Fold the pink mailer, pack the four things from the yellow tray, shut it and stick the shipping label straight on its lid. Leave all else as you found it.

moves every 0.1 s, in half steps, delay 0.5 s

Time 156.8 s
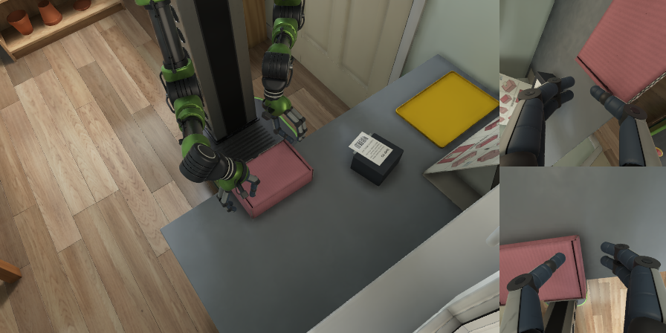C559 R473753376509599486415500448052t500465645i512535647m488534647e432722455 L518754428547565440432569522024t500521645i512479647m488479646e516727540

L602538503488502463500
L565524490492502478500
L534514490
hold
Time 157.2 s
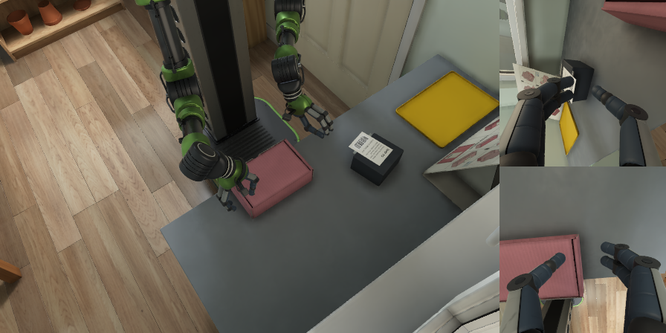C559 R473753376509598485416500445052t500465645i512535647m488534647e432722455 L542759436565542437464591522026t500522646i512479647m488479647e517727551

L503502500
hold
hold
hold
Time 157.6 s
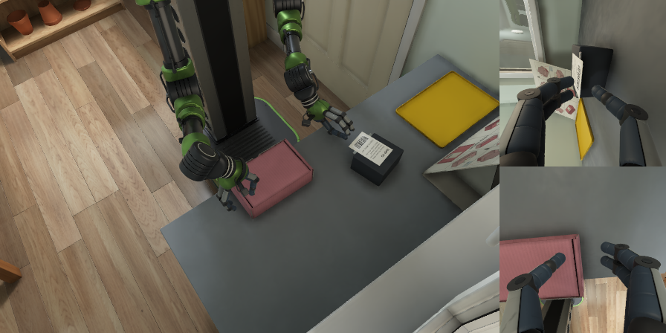C559 R473753376509598485416500445052t500465645i512535647m488534647e432722455 L558764436571524434483597516026t500522646i512479647m488479647e516726557

hold
hold
L498500501
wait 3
L512500490t500495500i500505500m500505500
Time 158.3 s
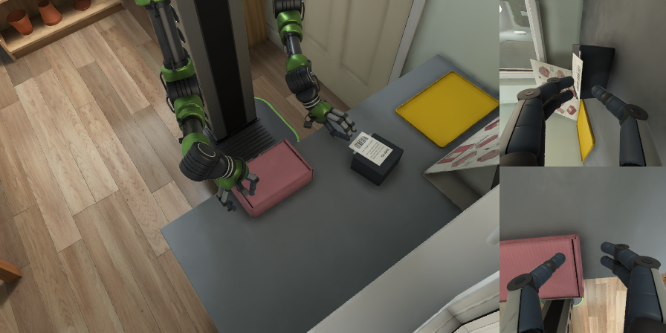C559 R473753376509598485416500445052t500465645i512535647m488534647e432722455 L559765436571523433484597516026t500522646i512479647m488479647e516726556

L525502479
L535502473t500495500i500505500m500505500
L537504472t500495500i500505500m500505500
L530502477t500495500i500505500m500505500
L521502482t500495500i500505500m500505500
Lt500495500i500506500m500505500
L506500498t500495500i500506500m500505500
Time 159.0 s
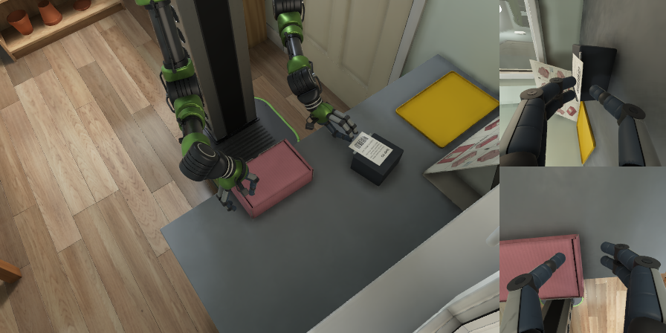C559 R473753376509598485416500445052t500465645i512535647m488534647e432722455 L561765434571523433484597516018t500518646i512483647m488483647e516727554

Lt500495500i500506500m500505500
Lt500499499i500502499m500501499
Lt500497498i500503498m500503498
Lt500495497i500506497m500505498
